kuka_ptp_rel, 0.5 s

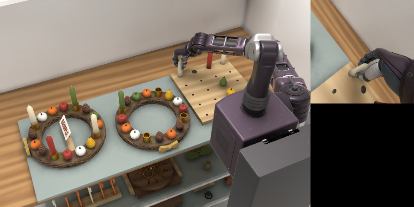R joints 79 29 -91 73 -121 50 -140, 643 -86 954, 0 0 -100, 96 26 0, 17, tips 13 24 105, 20 54 105, 6 55 105, -9 34 55, -18 33 50. Torso joints 721. Base. Camera -514 516 2074, 64 -27 -72, -40 -92 -1

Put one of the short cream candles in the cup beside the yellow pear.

PTP_REL {A1 2.82, A2 0.91, A3 0.79, A4 2.25, A5 1.93, A6 3.04, A7 -0.27}
GRIP(0.0)
SET_thumb({thumb_x 0.5, thumb_y 8.0, thumb_z -2.8})
SET_index({index_x -1.5, index_y -5.7, index_z -2.4})
SET_middle({middle_x -0.8, middle_y -5.0, middle_z -2.8})
SET_ring({ring_x 0.0, ring_y 0.0, ring_z -3.3})
SET_little({little_x 0.6, little_y 1.2, little_z -2.7})
